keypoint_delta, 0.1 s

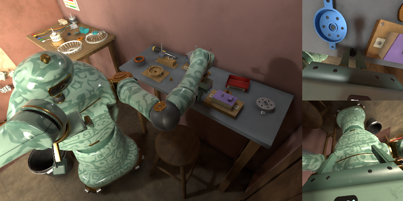R -280 408 266, -26 86 45, -87 0 -49, 110. L 160 589 551, 0 100 0, 75 0 -67, 18. Base. Camera 610, -7 73 68, 100 10 0

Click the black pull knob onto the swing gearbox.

L505488499486500511513500487 B500500500
